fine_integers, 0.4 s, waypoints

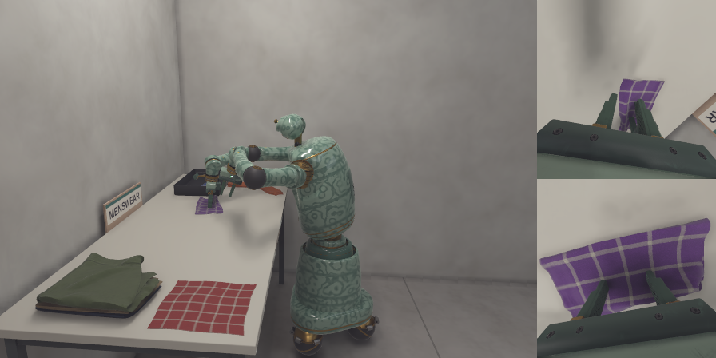R 619 113 796, 10 2 -100, 24 -97 0, 66. L 502 223 889, 34 -13 -93, 93 23 30, 33. Base. Camera 18 2002 1436, 15 -96 -25, -99 -15 0
61898,11253,79649,-31054,-3755,-1540,6577,50227,22273,88858,17550,21635,1611,3274,0,0,0

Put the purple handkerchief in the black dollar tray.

61952,11246,79445,-31054,-3751,-1538,6577,50224,22257,88862,17551,21635,1612,3274,-2,4,3
